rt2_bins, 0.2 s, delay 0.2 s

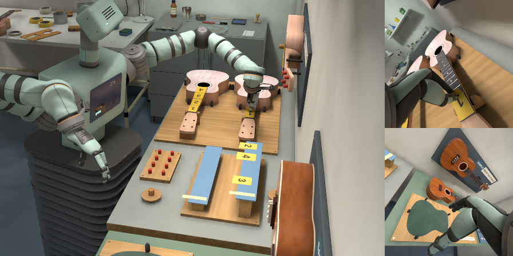R 382 -433 287, 0 0 -100, 97 -25 0, 81, tips 13 -10 103, 18 89 104, 3 90 105. L 497 456 94, 1 -11 -99, 40 -91 10, 0, tips 13 -33 104, 14 -42 105, 6 -37 59. Base. Camera 1005 -1164 934, -38 79 -49, 90 44 2

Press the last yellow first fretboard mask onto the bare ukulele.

0 128 128 128 128 128 128 0 128 128 128 128 128 128 128 128 128 128 127 125 151 133 128 255 128 128 128 128 128 128 128 128 128 128 128 128
